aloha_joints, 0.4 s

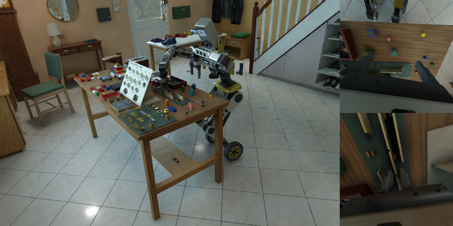R joints 111 -2 -122 60 -54 75 -50, 520 13 832, 0 0 -100, 98 19 0, 19. L joints 127 49 -93 124 -56 97 -103, 300 160 970, 0 0 -100, 0 100 0, 110. Torso joints 255. Base. Camera 1158 1874 1609, -30 -84 -45, -92 37 -8
[2.221, 0.854, -1.630, 2.169, -0.973, 1.684, -1.804, 1.00, 1.934, -0.034, -2.127, 1.045, -0.951, 1.312, -0.872, 0.17, 0.255, 0.000, 0.000, 0.000]

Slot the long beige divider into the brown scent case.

[2.221, 0.854, -1.630, 2.169, -0.973, 1.685, -1.804, 1.00, 1.934, -0.033, -2.126, 1.045, -0.951, 1.312, -0.873, 0.00, 0.255, 0.000, 0.000, 0.000]
